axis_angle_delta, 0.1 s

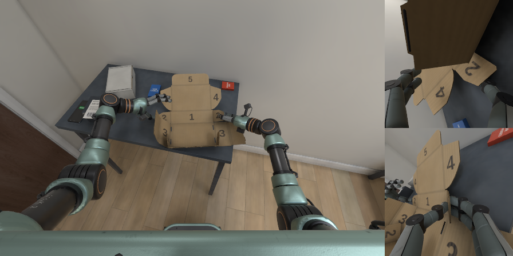R 627 -140 825, 62 67 -40, 38 -71 -59, 0, tips 0 -7 144, 12 7 146, -12 6 146. L 655 137 847, 33 -82 -47, -18 44 -88, 105, tips 0 61 145, 12 -60 147, -12 -61 147. Base. Head 0 55. Camera 126 0 1444, 57 0 -82, 0 -100 0

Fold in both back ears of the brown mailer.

right position: 0.4 0.0 -0.1; rotation: -0.01 1.00 0.00 4.2; thumb: 0.0 2.7 -1.7; index: 0.0 -2.3 -1.2; middle: 0.0 -2.0 -1.1
left position: -0.1 -1.0 0.0; rotation: -0.43 -0.70 -0.57 0.1; gripper: 10.4; thumb: 0.0 0.0 0.0; index: 0.0 0.0 0.0; middle: 0.0 0.0 0.1
base: 0.0 0.0 0.0
head: 0.1 0.0
